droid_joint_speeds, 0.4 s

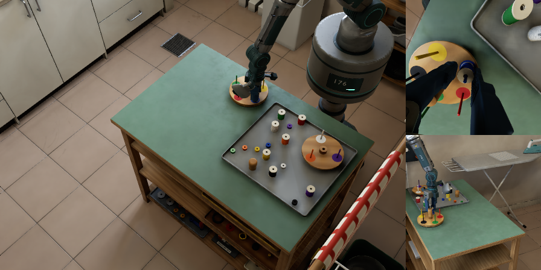R joints 51 41 116 0 23 42, 336 -370 874, 0 0 -100, 100 -6 0, 34. Torso joints 247. Base. Camera 1568 -211 2331, -55 -18 -81, -26 96 -4

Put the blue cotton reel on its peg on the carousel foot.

[0.00, 0.00, 0.00, -0.02, 0.00, 0.02, 0.51, 0.000, 0.000, 0.000, 0.000]
